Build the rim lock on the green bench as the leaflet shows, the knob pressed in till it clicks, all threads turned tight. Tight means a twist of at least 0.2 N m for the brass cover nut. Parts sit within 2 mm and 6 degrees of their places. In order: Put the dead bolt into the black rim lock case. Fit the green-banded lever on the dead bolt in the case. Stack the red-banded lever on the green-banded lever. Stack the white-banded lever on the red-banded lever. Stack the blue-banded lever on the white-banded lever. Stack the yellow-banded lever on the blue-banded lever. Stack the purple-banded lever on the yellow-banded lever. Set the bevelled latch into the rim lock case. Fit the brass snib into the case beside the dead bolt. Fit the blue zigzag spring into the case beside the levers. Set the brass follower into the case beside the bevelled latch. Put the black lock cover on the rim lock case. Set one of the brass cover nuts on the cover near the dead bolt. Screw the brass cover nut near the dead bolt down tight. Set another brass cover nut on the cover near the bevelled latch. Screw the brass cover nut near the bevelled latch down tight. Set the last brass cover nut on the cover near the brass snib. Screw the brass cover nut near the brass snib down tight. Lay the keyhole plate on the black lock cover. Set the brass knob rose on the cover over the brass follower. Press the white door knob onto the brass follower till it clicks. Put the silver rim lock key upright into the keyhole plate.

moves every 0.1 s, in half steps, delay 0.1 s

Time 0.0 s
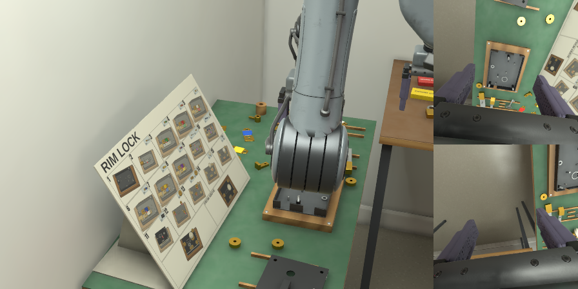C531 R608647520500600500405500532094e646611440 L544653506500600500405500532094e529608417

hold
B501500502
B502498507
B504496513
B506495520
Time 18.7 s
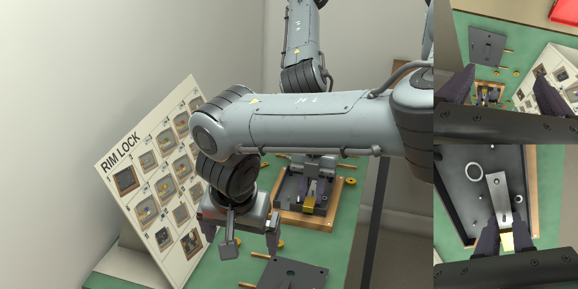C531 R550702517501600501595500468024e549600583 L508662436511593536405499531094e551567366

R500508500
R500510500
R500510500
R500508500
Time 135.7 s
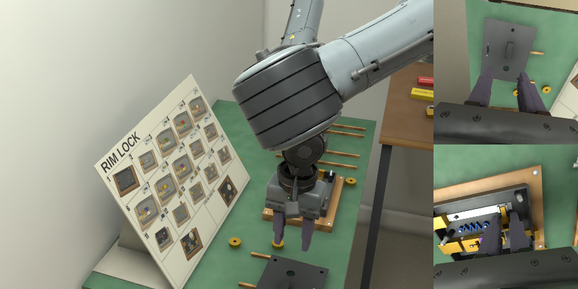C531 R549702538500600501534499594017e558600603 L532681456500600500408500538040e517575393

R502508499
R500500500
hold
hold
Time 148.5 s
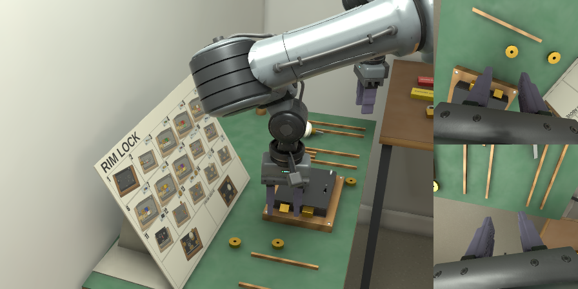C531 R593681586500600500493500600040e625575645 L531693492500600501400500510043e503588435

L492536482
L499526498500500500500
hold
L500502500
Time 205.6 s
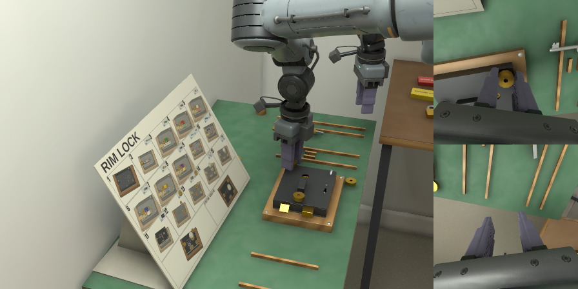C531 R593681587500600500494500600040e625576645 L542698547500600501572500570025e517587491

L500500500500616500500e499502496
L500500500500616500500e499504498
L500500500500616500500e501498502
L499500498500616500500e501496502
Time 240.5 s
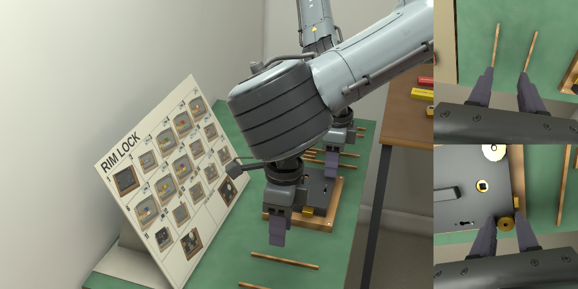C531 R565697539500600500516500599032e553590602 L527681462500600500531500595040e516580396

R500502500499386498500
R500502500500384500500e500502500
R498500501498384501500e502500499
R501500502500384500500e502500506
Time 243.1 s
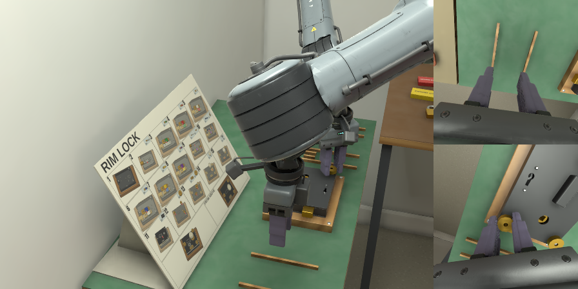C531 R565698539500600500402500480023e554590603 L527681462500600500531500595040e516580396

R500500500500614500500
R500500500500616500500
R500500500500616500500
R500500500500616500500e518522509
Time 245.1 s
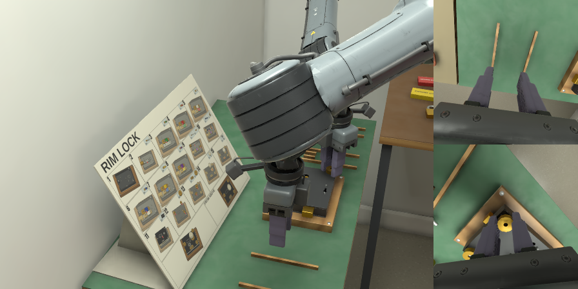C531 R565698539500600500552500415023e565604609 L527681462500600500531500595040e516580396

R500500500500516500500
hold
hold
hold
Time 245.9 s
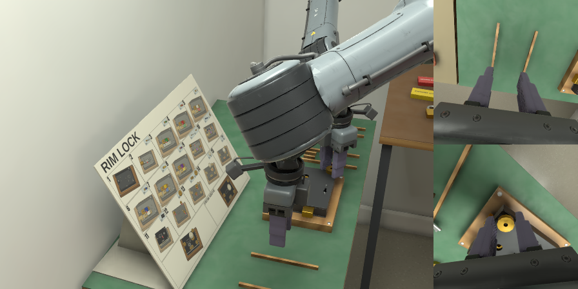C531 R565698539500600500556500417032e566605609 L527681462500600500531500595040e516580396

R500498500500392500500
R502500499500384500500e475474489
R500500500500384500500
R498500501500386500500
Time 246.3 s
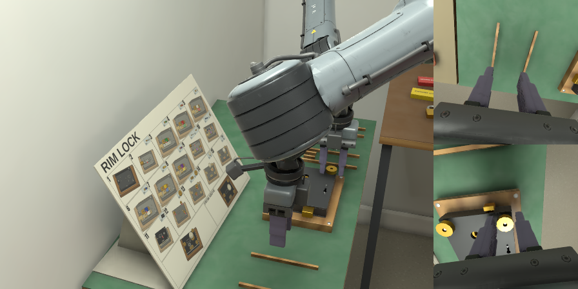C531 R565698539500600500599500485032e562600608 L527681462500600500531500595040e516580396

R500500500500384500500e476470485
R500500500500384500500
R500498500500384500500
R500500500500384500500e475468483
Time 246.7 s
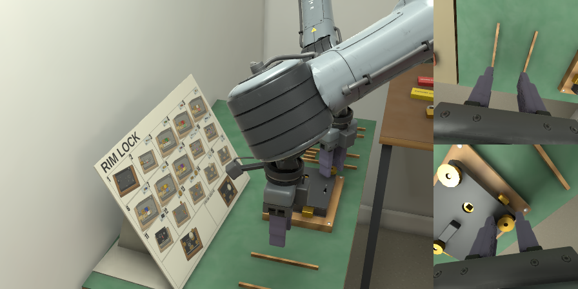C531 R565698539500600500574500568032e556593605 L527681462500600500531500595040e516580396

R500500500500384500500e488484489
R500500500500386500500
R502500499500386500500e500500500
R500500500500384500500e501502502
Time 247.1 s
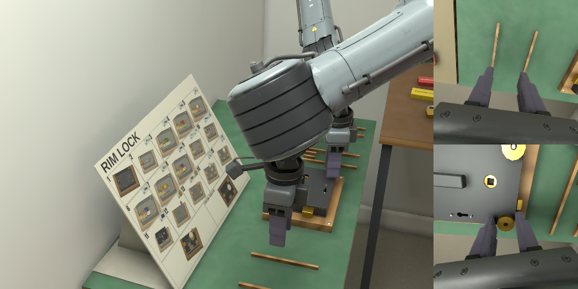C531 R565698539500600500494500600032e553589602 L527681462500600500531500595040e516580396

R501500502500384500500e503504503
R498500501500384500500e497496499
R500500500500384500500e499498498
R499500498500384500500e503504503
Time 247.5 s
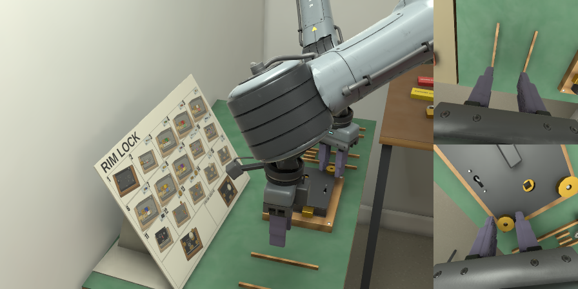C531 R565698539500600500418500558032e553589602 L527681462500600500531500595040e516580396

R500500500500384500500e501502497
R500500500500384500500e503504501
R500500500500384500500e497496499
R501500502500384500500
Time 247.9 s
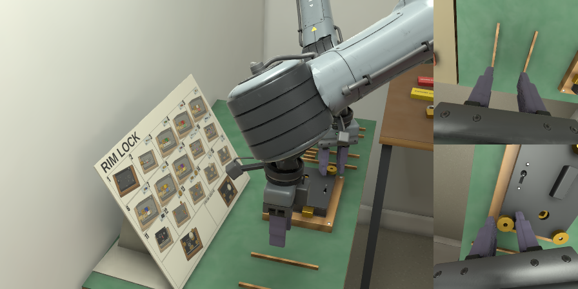C531 R565698539500600500404500473032e553589602 L527681462500600500531500595040e516580396

R500500500500388500500
R499500498500402500500
R500498500500420500468
R500498500500454500500
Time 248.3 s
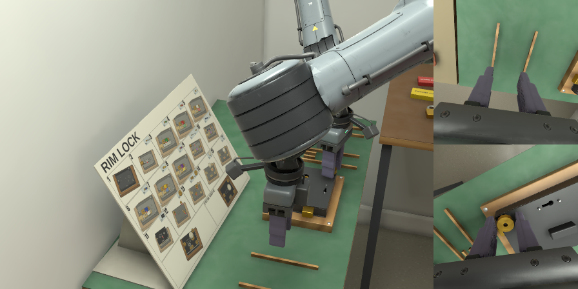C531 R565698539500600500452500412032e550584598 L527681462500600500531500595040e516580396

hold
hold
hold
hold
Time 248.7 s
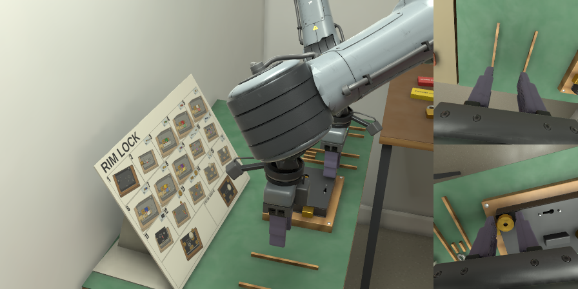C531 R565698539500600500464500407032e549583597 L527681462500600500531500595040e516580396

hold
R500500500
hold
hold
R500500500500532500500
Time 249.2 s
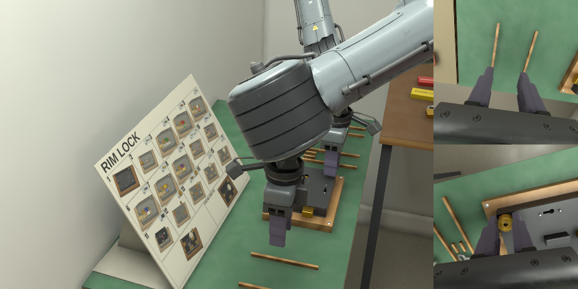C531 R565698539500600500464500407023e549583597 L527681462500600500531500595040e516580396

R500500500500568500500
R500500500500594500500
R500500500500608500500
R500500500500614500500
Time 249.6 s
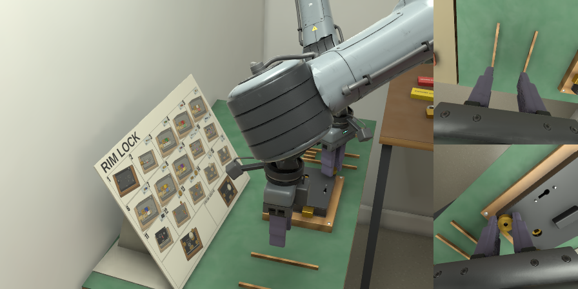C531 R565698539500600500420500440023e551587600 L527681462500600500531500595040e516580396

R500500500500616500500
R500500500500616500500
R500502500500614500500
R500502500500616500500
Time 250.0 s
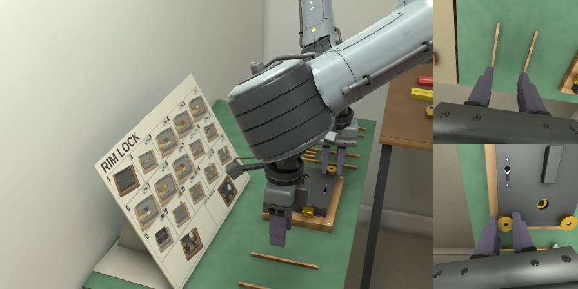C531 R565698539500600500403500524023e557594605 L527681462500600500531500595040e516580396

R500502500500616500500
R500502500500616500500e521524512
R500502500500616500500
R500502500500616500500
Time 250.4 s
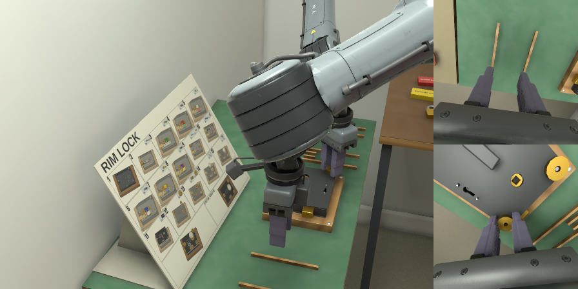C531 R565698539500600500458500591023e562600608 L527681462500600500531500595040e516580396

R500502500500616500500
R500502500500616500500e512512504
R500502500500616500500e500498500
R500502500500616500500e496496499
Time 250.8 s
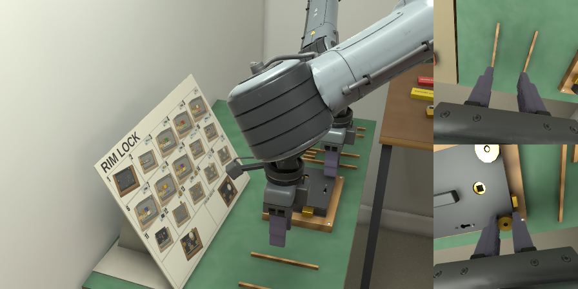C531 R565698539500600500544500590023e566605609 L527681462500600500531500595040e516580396

R500502500501616502500e497500499
R500502500501616502500e504506501
R500502500500614500500e500498500
R500502500500616500500
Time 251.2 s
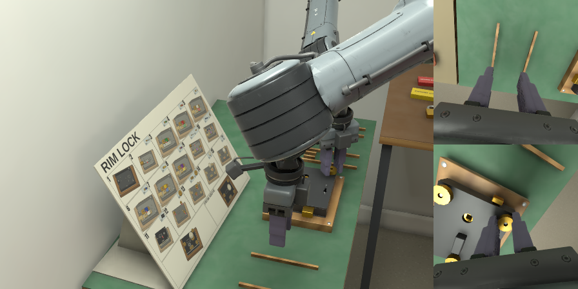C531 R565698539500600500598500522023e566605609 L527681462500600500531500595040e516580396

R500502500500616500500e498498501
R500502500500616500500e498498501
R500502500500612500500e500500500
R500502500500600500500e497498499
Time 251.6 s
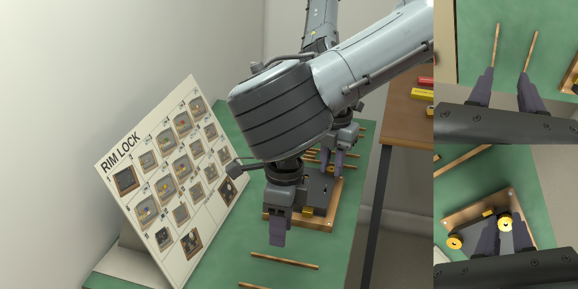C531 R565698539500600500579500438023e566604609 L527681462500600500531500595040e516580396

R500502500500580500510
R500502500500544500509
R500502500500514500500
hold
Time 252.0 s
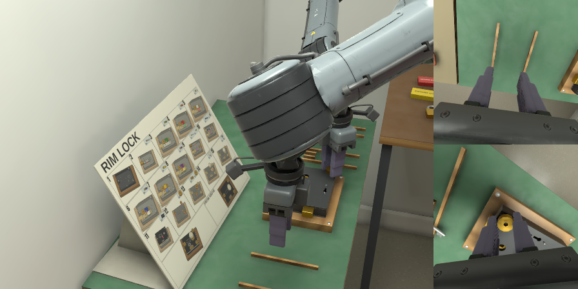C531 R565698539500600500541500409032e566605609 L527681462500600500531500595040e516580396

R500500500500494500500
R500498500500468500500
R500498500500436500500e484482495
R500498500500408500500
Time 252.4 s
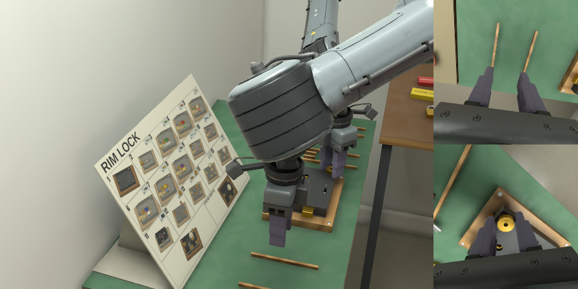C531 R565698539500600500556500417032e566605609 L527681462500600500531500595040e516580396

R500498500500392500500
R502500499500386500500e476472491
R500500500500384500500
R497500499500384500500
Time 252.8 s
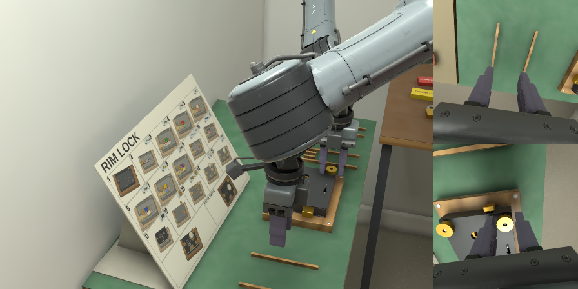C531 R565698539500600500599500485032e561599607 L527681462500600500531500595040e516580396

R500500500500384500500e477472487
R500500500500384500500
R500498500500386500500
R500500500499384498500e477468480
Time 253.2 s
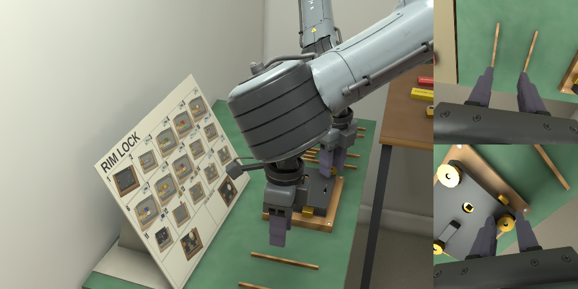C531 R565698539500600500574500567032e556593604 L527681462500600500531500595040e516580396

R500500500500384500500e488482489
R498500501500386500500e497496499
R503500501500384500500e503504501
R500500500500384500500
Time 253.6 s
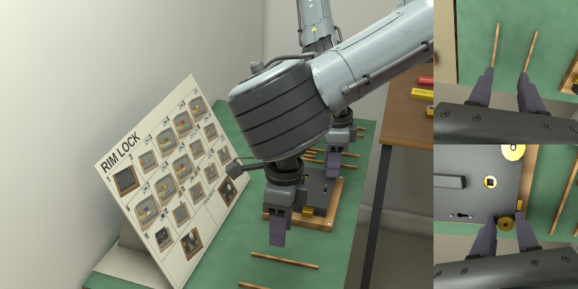C531 R565698540500600500494500600032e553589602 L527681462500600500531500595040e516580396

R500500500500384500500e499498498
R499500498500384500500e506508504
R500500500500384500500e504504505
R500500500500384500500e497496499
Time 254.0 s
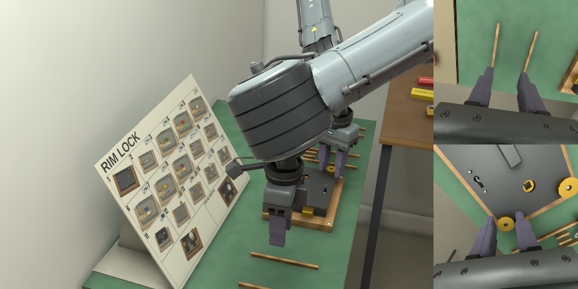C531 R565698539500600500418500558032e553589602 L527681462500600500531500595040e516580396

R500500500500386500500e497494497
R500500500500386500500e503502501
R500500500500384500500e498498501
R500500500500384500500
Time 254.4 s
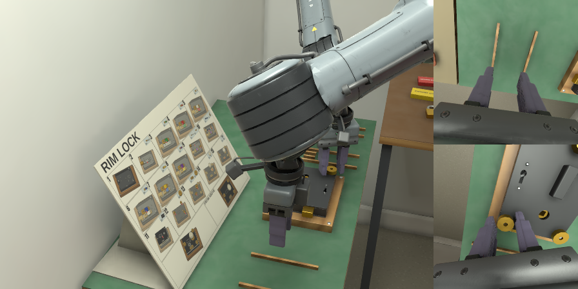C531 R565698539500600500404500473032e553589602 L527681462500600500531500595040e516580396

R500500500500386500500
R500500500500400500500
R500500500500422500468
R500500500499456498500
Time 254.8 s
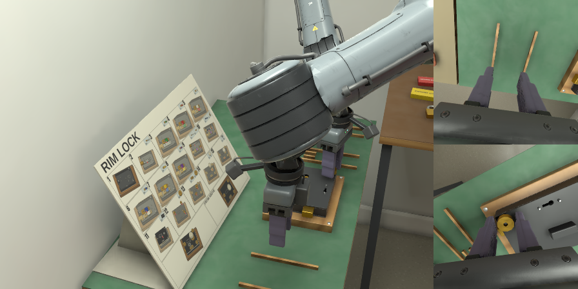C531 R565698539500600500452500412032e550584598 L527681462500600500531500595040e516580396

R500500500502486499500
R500500500500498500500
hold
R500498500500500500500
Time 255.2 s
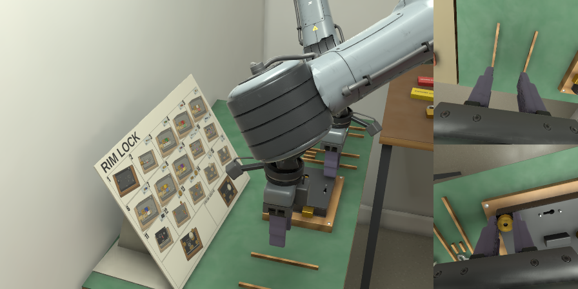C531 R565698539500600500464500407023e548583597 L527681462500600500531500595040e516580396

hold
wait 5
R500496500500534500500
R500496500500568500500
R500496500500592500500
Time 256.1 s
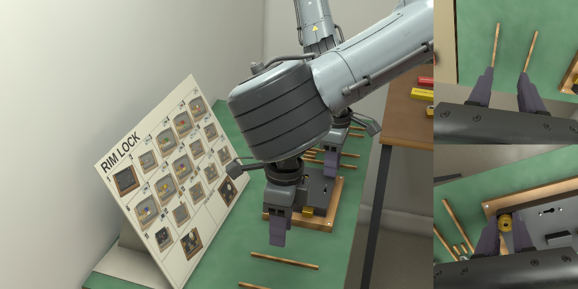C531 R565698539500600500454500411023e549584598 L527681462500600500531500595040e516580396

R500496500500608500500
R500496500500614500500
R500498500500616500500
R500498500500616500500
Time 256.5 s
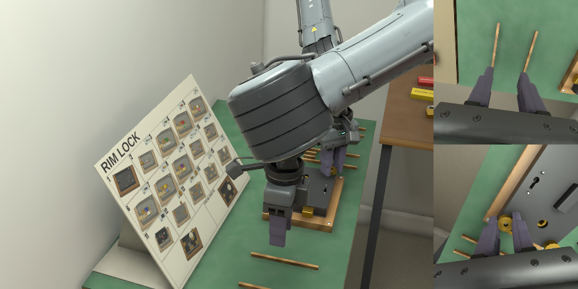C531 R565698539500600500405500469023e554590603 L527681462500600500531500595040e516580396

R500498500500616500500
R500498500500616500500
R500498500500616500500e518520511
R500498500500616500500
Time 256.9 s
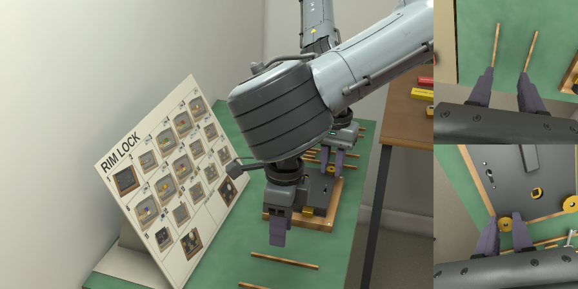C531 R565698539500600500417500555023e559597607 L527681462500600500531500595040e516580396

R500498500500614500500
R500498500500614500500
R500498500500616500500
R500498500500616500500e509512501
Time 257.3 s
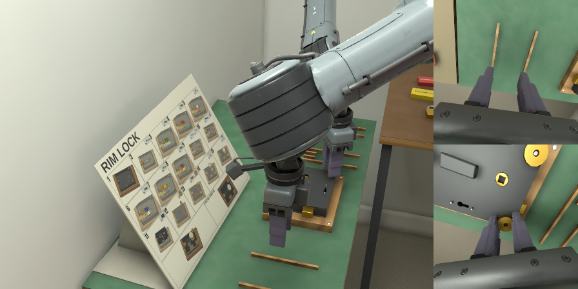C531 R565698539500600500490500600023e564603609 L527681462500600500531500595040e516580396

R500498500500616500500e497498499
R500498500500616500500e502502499
R500498500500616500500e497496499
R500498500500616500500
